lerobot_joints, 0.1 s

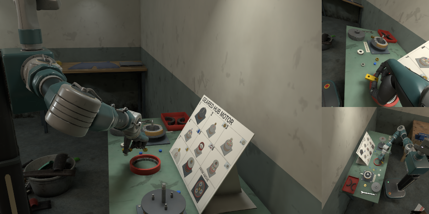R joints 77 90 -109 132 77 -28 10, 337 -197 66, -16 23 -96, 83 56 -1, 3, tips 18 33 106, 19 58 108, 6 44 65, -10 42 58, -22 41 52. Torso joints 735. Base. Camera -41 -1104 585, 47 82 -32, 87 -50 1
{"j1.pos": 76.7, "j2.pos": 90.4, "j3.pos": -108.8, "j4.pos": 132.0, "j5.pos": 77.5, "j6.pos": -27.9, "j7.pos": 10.5, "grip.pos": 3, "thumb_x.pos": 18.5, "thumb_y.pos": 33.4, "thumb_z.pos": 106.2, "index_x.pos": 18.6, "index_y.pos": 58.4, "index_z.pos": 107.8, "middle_x.pos": 6.4, "middle_y.pos": 44.3, "middle_z.pos": 65.5, "ring_x.pos": -10.0, "ring_y.pos": 42.0, "ring_z.pos": 57.7, "little_x.pos": -22.0, "little_y.pos": 41.0, "little_z.pos": 52.3, "t1.pos": 735.1, "forward.pos": 0.0, "left.pos": 0.0, "turn_left.pos": 0.0}

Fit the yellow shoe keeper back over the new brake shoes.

{"j1.pos": 76.4, "j2.pos": 84.1, "j3.pos": -106.9, "j4.pos": 134.7, "j5.pos": 54.2, "j6.pos": -31.4, "j7.pos": 43.1, "grip.pos": 0, "thumb_x.pos": 18.5, "thumb_y.pos": 35.4, "thumb_z.pos": 105.2, "index_x.pos": 18.6, "index_y.pos": 55.4, "index_z.pos": 105.9, "middle_x.pos": 6.4, "middle_y.pos": 44.3, "middle_z.pos": 64.5, "ring_x.pos": -10.0, "ring_y.pos": 42.3, "ring_z.pos": 56.7, "little_x.pos": -21.0, "little_y.pos": 41.0, "little_z.pos": 52.3, "t1.pos": 735.1, "forward.pos": 0.0, "left.pos": -0.1, "turn_left.pos": 0.0}
